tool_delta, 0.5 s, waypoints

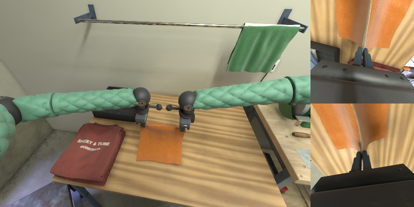R 145 606 480, 1 100 7, 15 -7 99, 6. L -63 605 509, 1 100 8, -14 8 -99, 6. Base. Head 0 41. Camera 1532, 0 66 75, 100 0 0

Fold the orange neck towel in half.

R505528436492500500501 L496469436508500500501 B500500500 E501500
